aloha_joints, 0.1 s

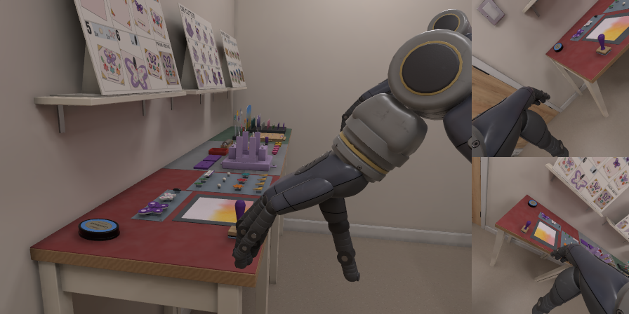R joints -70 96 39 102 -86 -107 -30, 423 -66 1034, 0 0 -100, 100 0 0, 96, tips 15 -12 123, 21 106 124, 4 106 125, -13 107 122, -28 104 102. L joints 65 81 -50 98 69 -97 21, 497 344 942, 0 0 -100, -100 0 0, 96, tips 15 12 123, 21 -106 124, 4 -106 125, -13 -107 122, -28 -104 102. Torso joints 393. Base. Camera 432 707 1144, 36 -91 -22, -93 -37 1
[1.130, 1.418, -0.874, 1.714, 1.197, -1.687, 0.375, 1.00, 0.015, 0.012, 0.123, 0.021, -0.106, 0.124, 0.004, -0.106, 0.125, -0.013, -0.107, 0.122, -0.028, -0.104, 0.102, -1.227, 1.668, 0.687, 1.781, -1.502, -1.865, -0.517, 1.00, 0.015, -0.012, 0.123, 0.021, 0.106, 0.124, 0.004, 0.106, 0.125, -0.013, 0.107, 0.122, -0.028, 0.104, 0.102, 0.393, 0.000, 0.000, 0.000]

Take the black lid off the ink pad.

[1.130, 1.419, -0.874, 1.712, 1.198, -1.688, 0.374, 1.00, 0.015, 0.012, 0.123, 0.021, -0.106, 0.124, 0.004, -0.105, 0.125, -0.013, -0.107, 0.122, -0.028, -0.104, 0.102, -1.227, 1.667, 0.687, 1.782, -1.503, -1.866, -0.518, 1.00, 0.015, -0.012, 0.123, 0.021, 0.106, 0.124, 0.004, 0.106, 0.125, -0.013, 0.107, 0.122, -0.028, 0.104, 0.102, 0.393, 0.000, 0.000, 0.000]
